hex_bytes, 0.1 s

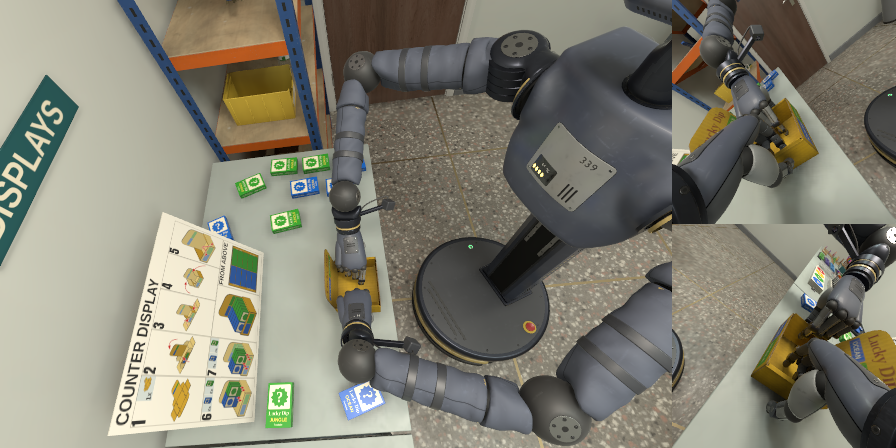R -26 813 319, -1 100 -1, 7 -1 -100, 39, tips 15 10 125, 15 83 126, 6 44 74, -10 40 66, -22 39 59. L -19 791 206, -1 98 18, 4 18 -98, 1, tips 16 -38 122, 15 -63 125, 6 -44 69, -10 -41 61, -21 -40 55. Base. Camera 829, -9 87 49, 99 11 0

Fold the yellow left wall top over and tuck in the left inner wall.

800800800800800800958800800800800800800800800800800800800800800800801807823800800800FFF7FF81480C7FD7EC80A8008008008008008007FD7F67F4800800800
